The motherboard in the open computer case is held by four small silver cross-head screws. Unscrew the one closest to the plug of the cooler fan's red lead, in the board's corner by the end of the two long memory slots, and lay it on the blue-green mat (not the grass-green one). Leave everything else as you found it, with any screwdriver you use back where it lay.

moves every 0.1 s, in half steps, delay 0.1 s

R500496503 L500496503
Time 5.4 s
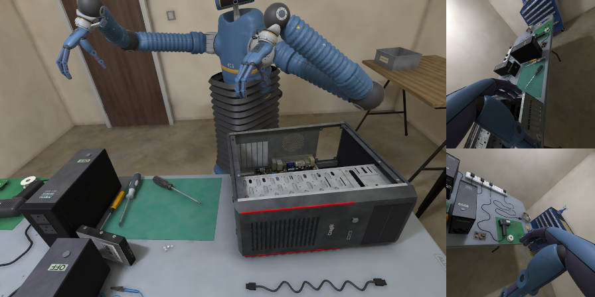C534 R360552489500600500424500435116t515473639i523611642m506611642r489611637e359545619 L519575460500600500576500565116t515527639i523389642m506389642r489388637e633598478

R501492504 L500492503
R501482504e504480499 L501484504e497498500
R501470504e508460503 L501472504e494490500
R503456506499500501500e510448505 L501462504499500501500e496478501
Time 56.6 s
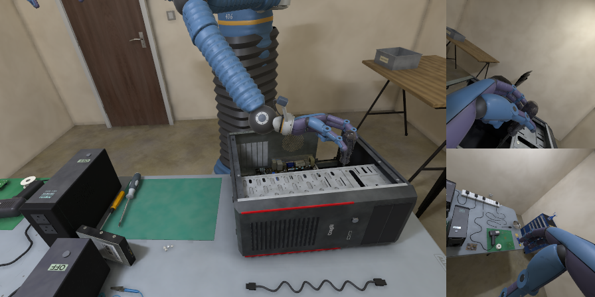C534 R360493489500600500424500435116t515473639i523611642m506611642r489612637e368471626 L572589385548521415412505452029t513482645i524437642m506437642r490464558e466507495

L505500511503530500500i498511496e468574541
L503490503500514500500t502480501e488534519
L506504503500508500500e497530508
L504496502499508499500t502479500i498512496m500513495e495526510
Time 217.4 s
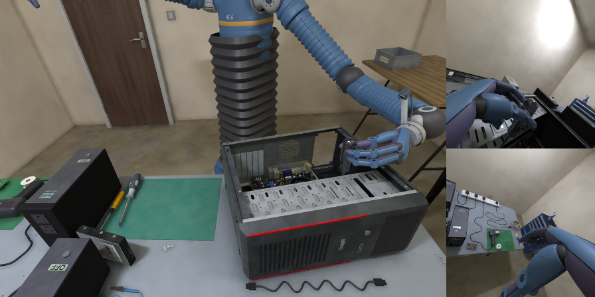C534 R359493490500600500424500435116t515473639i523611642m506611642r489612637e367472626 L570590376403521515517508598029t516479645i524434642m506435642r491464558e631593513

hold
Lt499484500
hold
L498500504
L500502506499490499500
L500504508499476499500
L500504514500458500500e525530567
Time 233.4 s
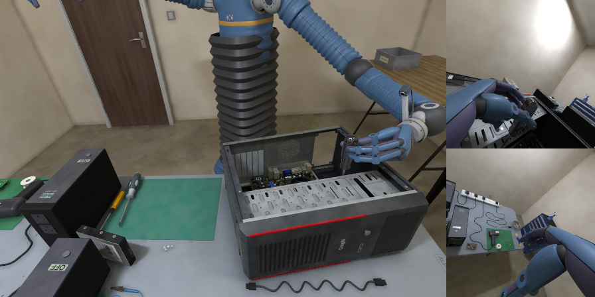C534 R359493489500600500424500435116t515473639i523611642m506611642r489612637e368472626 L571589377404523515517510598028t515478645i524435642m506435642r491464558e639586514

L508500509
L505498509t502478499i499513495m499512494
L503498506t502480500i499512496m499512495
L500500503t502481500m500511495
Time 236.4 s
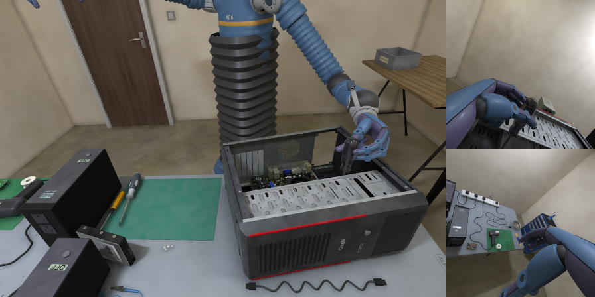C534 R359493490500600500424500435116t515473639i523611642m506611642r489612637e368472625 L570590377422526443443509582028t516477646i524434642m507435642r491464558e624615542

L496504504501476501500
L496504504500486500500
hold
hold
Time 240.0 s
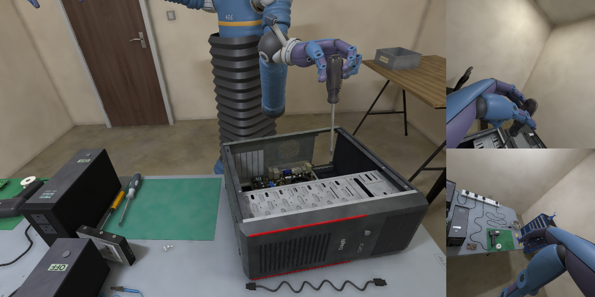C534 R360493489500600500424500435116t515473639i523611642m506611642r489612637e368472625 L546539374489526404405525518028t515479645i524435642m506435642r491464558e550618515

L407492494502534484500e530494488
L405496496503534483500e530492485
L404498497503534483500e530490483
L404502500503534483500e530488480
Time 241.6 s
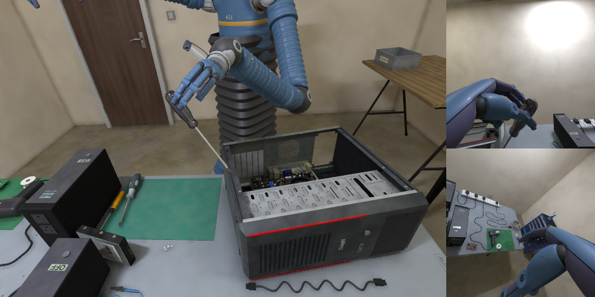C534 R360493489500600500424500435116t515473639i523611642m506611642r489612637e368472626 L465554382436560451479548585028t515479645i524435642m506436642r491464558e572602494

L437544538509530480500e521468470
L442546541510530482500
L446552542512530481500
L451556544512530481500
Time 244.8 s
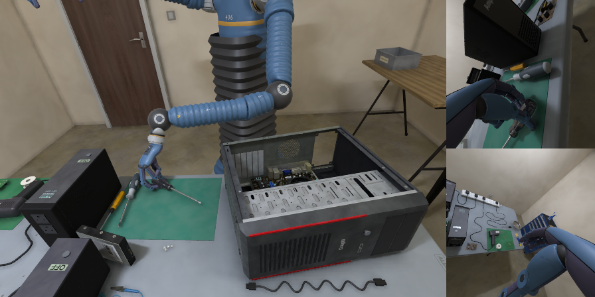C534 R360493490500600500424500435116t515473639i523611642m506611642r489612637e368472625 L425646424521597485565497576030t514480645i523435641m506436641r491464558e547593486

L503506503
Lt500499500m500499500
L503504503t500499500i500498501m500499500
L503500503t500501500i500496501m500497500
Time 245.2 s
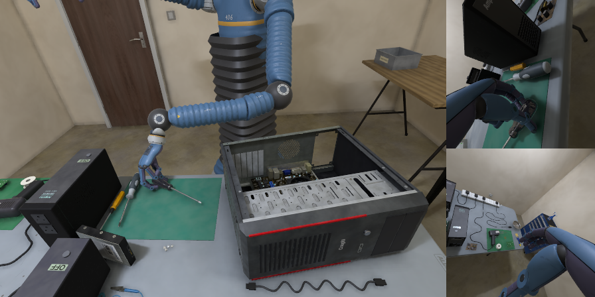C534 R360493489500600500424500435116t515473639i523611642m506611642r489612637e368472625 L425646424521597485565497576034t514483645i523435641m506434641r491464558e547593486

L503482503t501506500i500491501m500493500r500502503
L504458502t501503500i501493501m500497500r500503505
L504432502t501505499i501493500m500496500r500502506
L510420502t500506499i501494500m501494500r500502507
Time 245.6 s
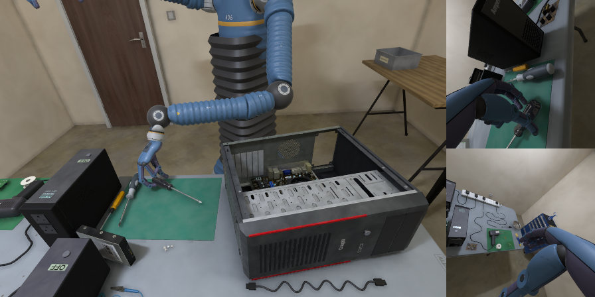C534 R360493489500600501424500435116t515473639i523611642m506611642r489612637e368472625 L425639424521597486565497576045t515488644i524427642m506429641r491467563e548591484

L514412503t500509499i500492501m501490501r500501506
L516416502t500511499i500491501m500489501r500501505e506474478
L507446502t500511498i500491500m500490500
L503480500i500495500m500494500
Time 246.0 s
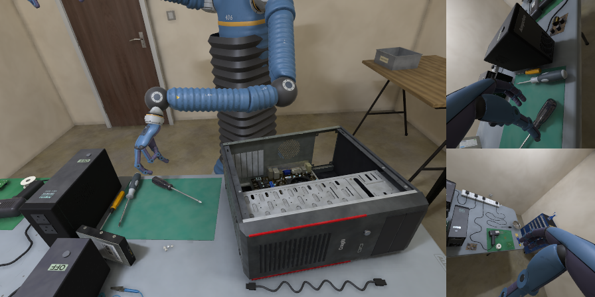C534 R360493490500600500424500435116t515473639i523611642m506611642r489612637e368472625 L428623424521597486565497576069t514500643i524416643m506417642r491468569e551586480

Lr500500501
L500496503
hold
hold
hold
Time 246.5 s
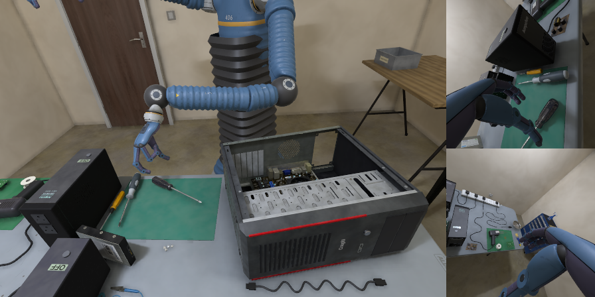C534 R360493489500600500424500435116t515473639i523611642m506611642r489612637e368472625 L428623424521597486565497576074t514503642i524414643m506414642r491468570e551586480

L500494506
hold
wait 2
Lt501501500i500498500m500502499
Lt501507500i498492500m499516494
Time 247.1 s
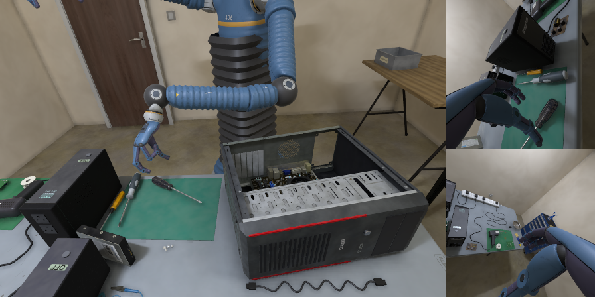C534 R360493489500600500424500435116t515473639i523611642m506611642r489612637e368472625 L427623424521597486565497576074t515503642i524413643m506414642r491468570e551587480

Lt500517499i494483501m499536476
Lt500519498i493480500m500546452
Lt500518496i494484499m501533450
Lt500510497m501514466
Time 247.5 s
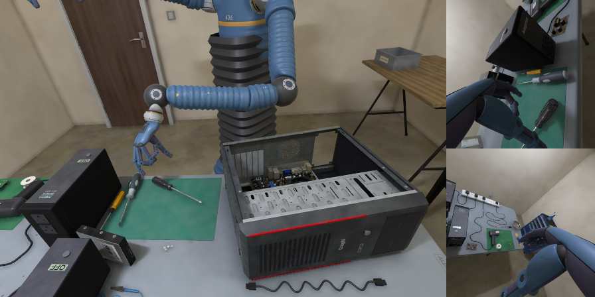C534 R360493489500600500424500435116t515473639i523611642m506611642r489612637e368472625 L427623424521597486565497576080t515522641i517392643m506463595r491468570e551587480

Lm501503487
Lm500500495
hold
Le497486491
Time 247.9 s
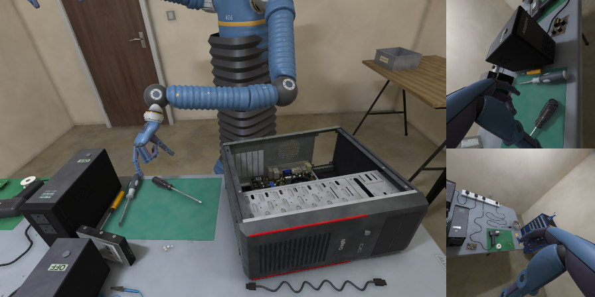C534 R360493489500600500424500435116t515473639i523611642m506611642r489612637e368472625 L428623424521597486565497576085t515527639i515389642m506466581r491468570e551587480

Le505462473
Le508444462
Le507440461
Le504442463
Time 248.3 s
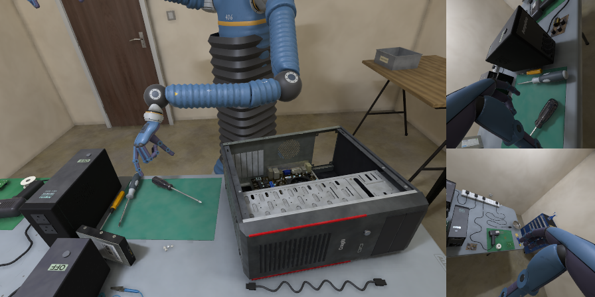C534 R360493489500600500424500435116t515473639i523611642m506611642r489612637e368472625 L427623424522597486565497576085t515527639i515389642m506466580r491468570e553576473

Le503440465
Le500440467
Le497440470
Le494442473
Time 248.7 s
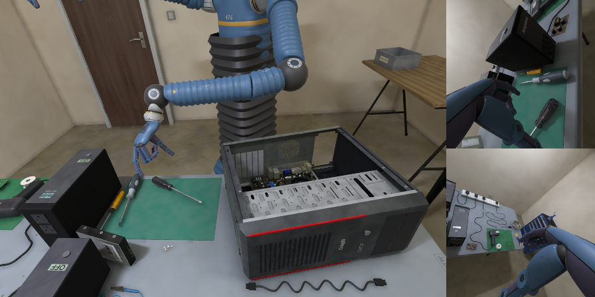C534 R360493489500600500424500435116t515473639i523611642m506611642r489612637e368472626 L427623424522597486565497576085t515527639i515389642m506466580r491468570e555563466

Le491444476
Le488444478
Le486444480
Le485442481
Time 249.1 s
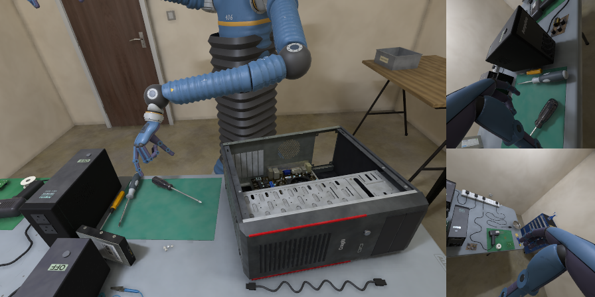C534 R360493489500600500424500435116t515473639i523611642m506611642r489612637e368472626 L428623424522597486565497576085t515527639i515389642m506466580r491468570e554550461

Le482444484
Le482448487
Le478446488
Le476446489
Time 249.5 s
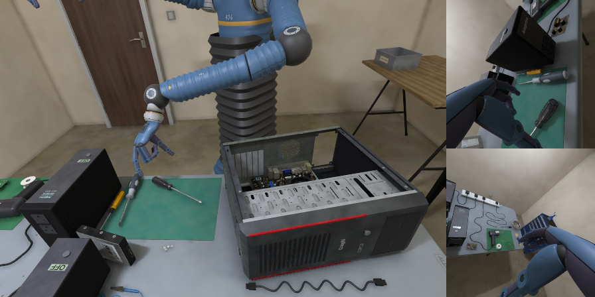C534 R360493489500600500424500435116t515473639i523611642m506611642r489612637e368472626 L427623424521597486565497576085t515527639i515389642m506466580r491468570e552538457

Le475444491
L500496503e473444492
Le473452495
Le479470498
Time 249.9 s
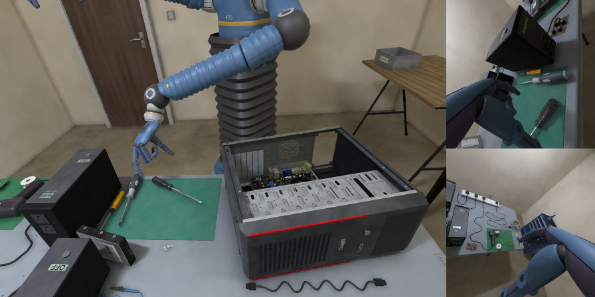C534 R360493489500600500424500435116t515473639i523611642m506611642r489612637e368472626 L427624424521597486565497576085t515527639i515389642m506466580r491468570e548525455

hold
hold
hold
L501474501499496501500t500496502i499502500
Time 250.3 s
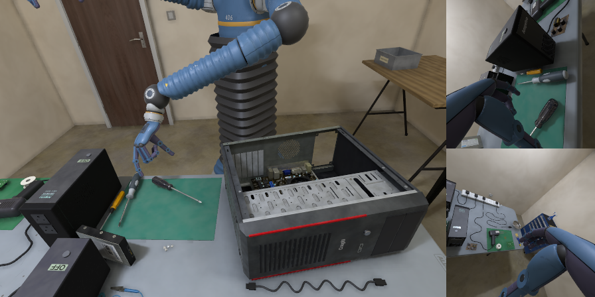C534 R360493489500600500424500435116t515473639i523611642m506611642r489612637e368472625 L427623424521597486565497576085t515527639i515389642m506466580r491468570e547524455

L501450501499490501500t500493503i499505500
L507422499500484503500t500490502i500508500
L516410493498478504500t500489501i500510500e513468496
L530422485500472506500t500491503i500510500e519474496
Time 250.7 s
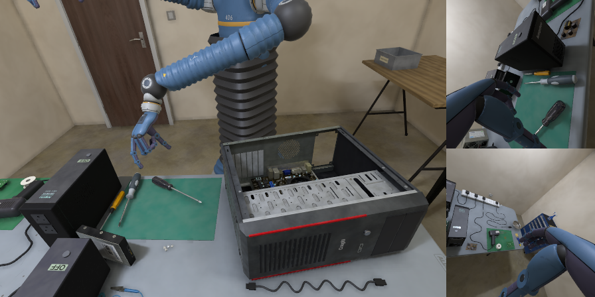C534 R359493489500600500424500435116t515473639i523611642m506611642r489612637e368472626 L429610423520597488556499583071t515518641i515398642m506466580r491468570e551519454

L539444477504468507500t500489501i500510500e523486498
L552466470505466506500t500489500i500510500e528496498
L559470464505464506500t500490498i500511500e534494498
L561474465505464506500t500499499i500511500e531496498
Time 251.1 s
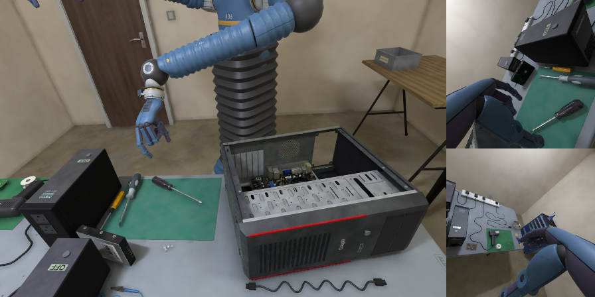C534 R360493489500600500424500435116t515473639i523611642m506611642r489612637e368472626 L439602417517598496534498594049t515503643i515411642m506466580r491468570e559516454

L561468465505466506500t500498500i500511500
L562470467505466506500t500496498i500511500
L563474468505466506500t500493499i500511500
L566476471505464506500t500494501i500511500
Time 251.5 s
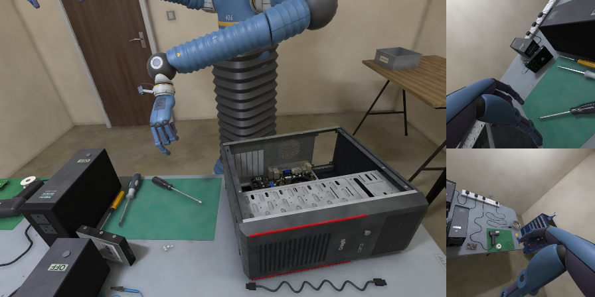C534 R360493489500600500424500435116t515473639i523611642m506611642r489612637e368472626 L452596410512599504510495599040t515501643i515425642m506465580r491468570e568514454

L567478475504464504500t500493501i500511500e535494503
L567480478501466504500t500491501i500511500e532492502
L567480481500466506500t500489501i500511500
L571484485498464507500t499489501i500506500
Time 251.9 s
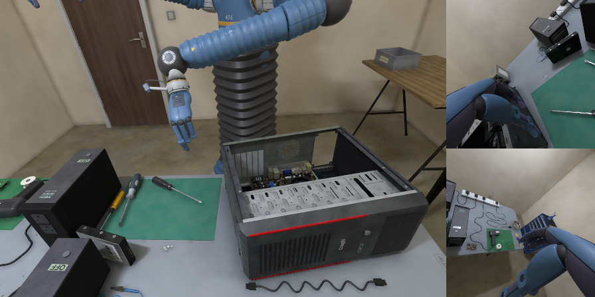C534 R360493489500600500424500435116t515473639i523611642m506611642r489612637e368472626 L466593405506599508484493598024t516492644i515439643m506465580r491468570e578513454

L574486488497464506500t499489500i500505499
L575488492497466506500t499489500
L575488495497466506500t499489500i500503500
L575488495497464506500t499497500i500501500
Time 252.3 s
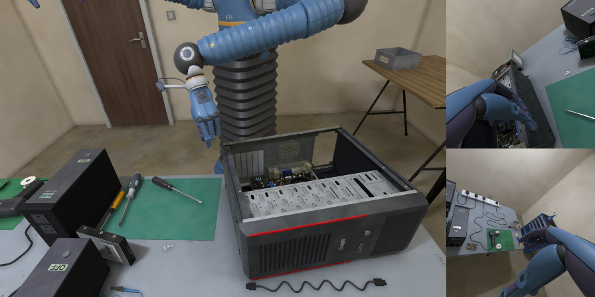C534 R360493489500600500424500435116t515473639i523611642m506611642r489612637e368472626 L482591402499600507459493591011t516480644i515443642m506464580r491468570e590513457

L575488495498464504500t499497501i500505499m500501499r500500498e539498510
L575490495498466504500t499499500i500501500m500501501r500501500e544494511
L575490495497466506500t499496499e541494511
L575492495497464506500t499497499r500500501
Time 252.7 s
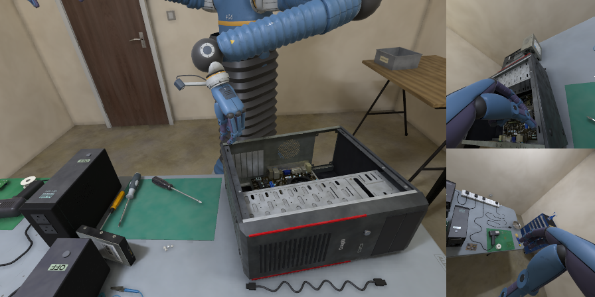C534 R360494489500600500424500435116t515473639i523611642m506611642r489612637e368472626 L498590400493600504437493577009t516479645i515445642m506464580r491469570e601512460

L575486495497464506500t499496500
L574488497498466507500t499499500i500501500
L577490497498466507500t499496500i500504498m501501498r500500498
L575490495498464504500t499499500i499500500m500501500r500500501
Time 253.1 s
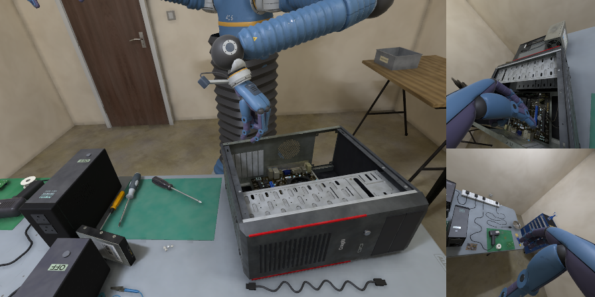C534 R360493489500600500424500435116t515473639i523611642m506611642r489612637e368472626 L514588398487599499420490559006t516476645i515446642m506464580r491468570e612512464

L574492497498464504500t499496500i500499500r500500501
L572496495497464506500t499497499i500502499m500501500r501500500
L574496497497464506500m500501497r500500496
L574498497497466503500i500503499m500500497
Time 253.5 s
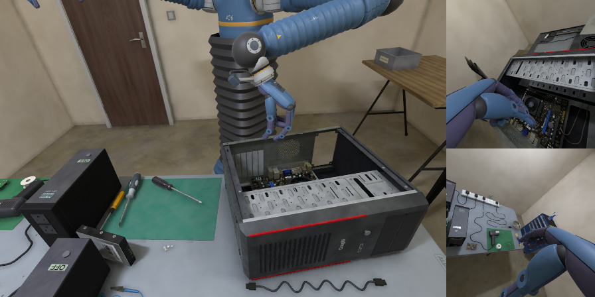C534 R360493489500600500424500435116t515473639i523611642m506611642r489612637e368472626 L529588397484599494407487535002t517473644i515447641m506464579r492468569e622512468

L572500498499466501500i500498501m500501502r500500501
L571502497497464500500i500496502m500501502r500500503
L571504497497464500500m500501502r500500503
L571508497497464500500m500501502
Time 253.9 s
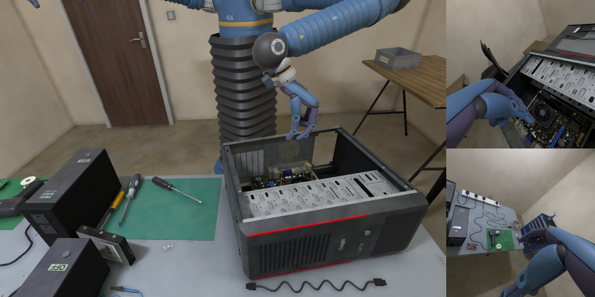C534 R360493489500600500424500435116t515473639i523611642m506611642r489612637e368472626 L545589395486598488401487510002t517472644i516445642m506464580r491469570e629511472

L571510497497464500500t499501499
L568512496499464501500
L565518496499466501500
L557540496497478500500
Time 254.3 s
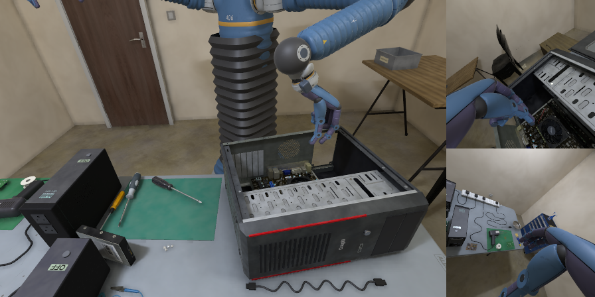C534 R360493489500600500424500435116t515473639i523611642m506611642r489612637e368472626 L559593393489598483402486484001t517470644i516444643m506465581r491469570e634511475

L550560492499488499500
L536560494
L521548496
L510524499
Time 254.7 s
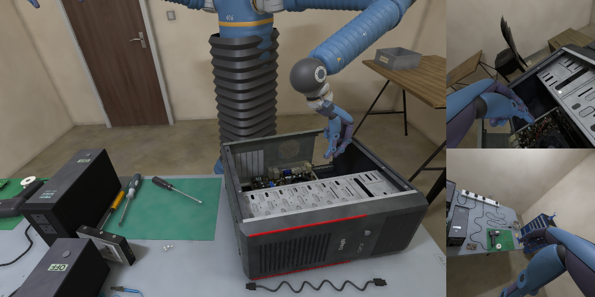C534 R360493489500600500424500435116t515473639i523611642m506611642r489612637e368472626 L568606392490598482403486479001t517470644i516444643m506465581r491469570e635512476

R500496506
hold
hold
L501510501
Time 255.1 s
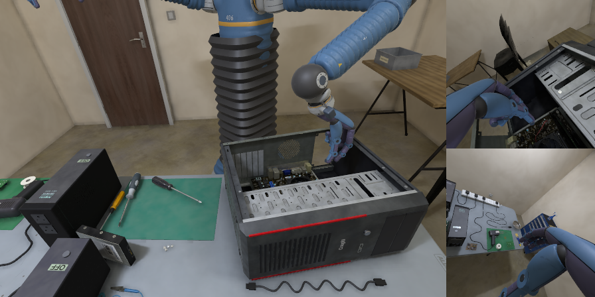C534 R360493490500600500424500435116t515473639i523611642m506611642r489612637e367472626 L568607391490598482403486479001t517470644i516444643m506465581r491469570e635512476

L503528497e482502487
L503546494
L503556492
L503566492
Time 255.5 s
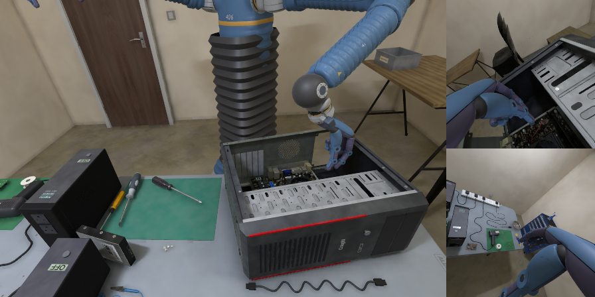C534 R360493489500600500424500435116t515473639i523611642m506611642r489612637e367472626 L569616390490598482403486479001t517470644i516444643m506465581r491469570e631513474

L503562492
L503548494
L503534497
L501514499
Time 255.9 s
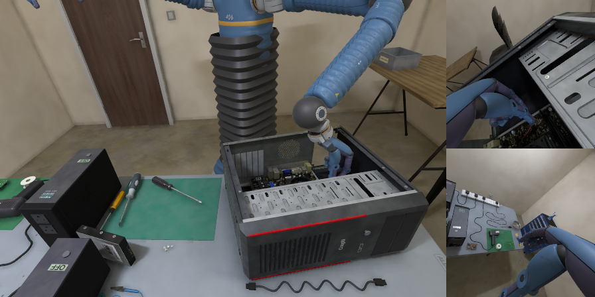C534 R359493489500600500424500435116t515473639i523611642m506611642r489612637e367472626 L569628388490598482403487479001t517470644i516444643m506465581r491469570e627517471

L501502501
hold
hold
L502498476
L506502451
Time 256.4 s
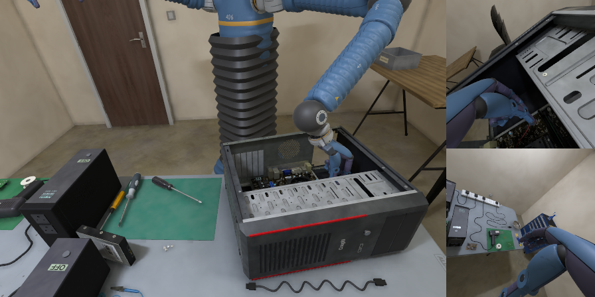C534 R359493490500600500424500435116t515473639i523611642m506611642r489612637e367472626 L569629387490598482403486480001t517470644i516444643m506465581r491469570e626517470

L506510451e458514479
L505518468e460510480
L503522483
L503522494
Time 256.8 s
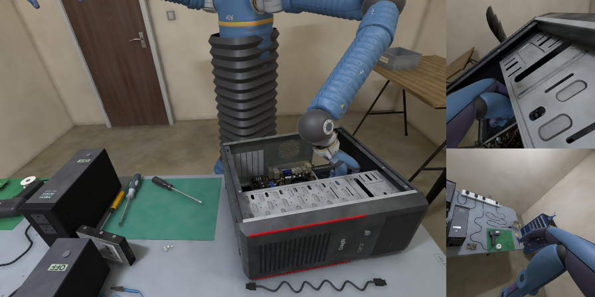C534 R359494489500600501424500435116t515473639i523611642m506611642r489612637e367472626 L570633378490598482403486479001t517470644i516444643m506465581r491469570e619519467

L501524501
L500518503
R500496503 L500514503
L500512503
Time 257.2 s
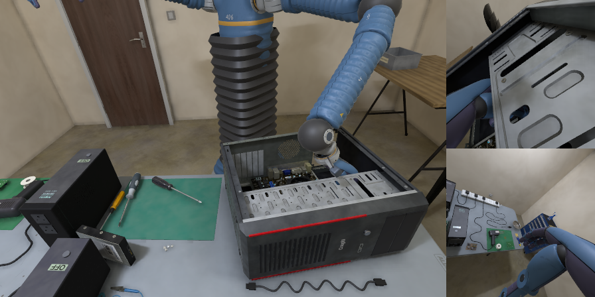C534 R359493490500600500424500435116t515473639i523611642m506611642r489612637e367472626 L571638377490598482403486479001t517470644i516444643m506465581r491469570e617521466

L500510503
L500506503
hold
L500498503t498503499i499500500
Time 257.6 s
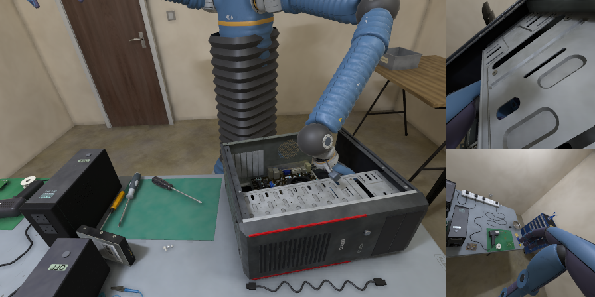C534 R360493489500600500424500435116t515473639i523611642m506611642r489612637e367472626 L571641377490598482403486479001t517470644i516444642m506465581r491469570e616522466

hold
Lt497504499
hold
L500496503t497505499
L501494504
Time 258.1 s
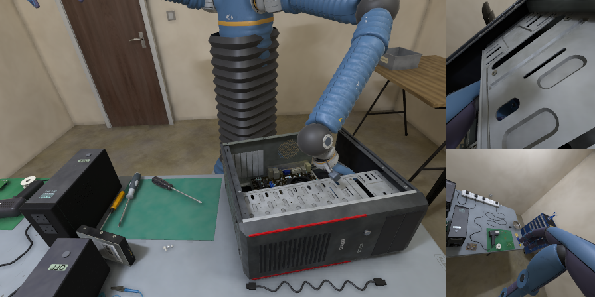C534 R360493489500600500424500435116t515473639i523611642m506611642r489612637e367472626 L571641377490598482403486479001t516471644i515445642m506465581r491469570e616522466

hold
Lt497505499
hold
Lt497505498
Lt499500498i500502500
Lt500496498i500506500m499500501
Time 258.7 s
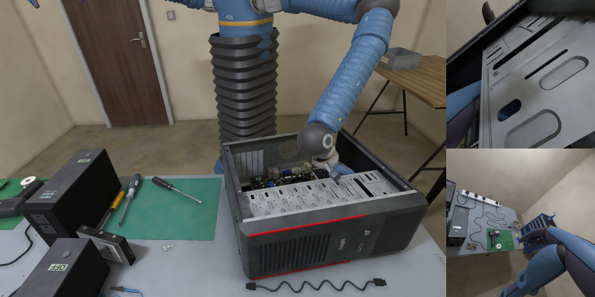C534 R359493489500600500424500435116t515473639i523611642m506611642r489612637e367472626 L571641377490598482403486480001t515471644i515445643m506465581r491469570e616522466

L500496503t500496498
Lt500500498i500506500
L500496503t500499498i501503498m500501500
Lt499500499m501501498r500500499
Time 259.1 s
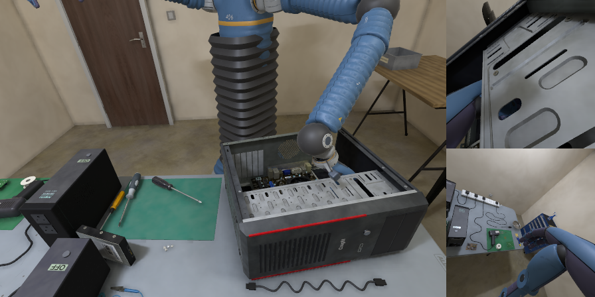C534 R359493490500600500424500435116t515473639i523611642m506611642r489612637e367472626 L571641377490598482403486480000t517466644i515448643m505465582r491469570e616522466

Li500502498r500500498
Lm500500497
hold
Lm500501497
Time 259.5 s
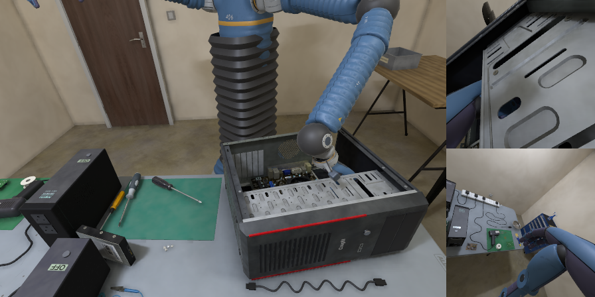C534 R360493489500600500424500435116t515473639i523611642m506611642r489612637e367472626 L571641377490598482403486480000t516466644i515448642m506464580r491469568e616522466

Lt498500500m501501497
Lt499500500
Li500501500m500500499
Lt500499500i500499500m499500501
Lt501500500
Lt500501500i500498500
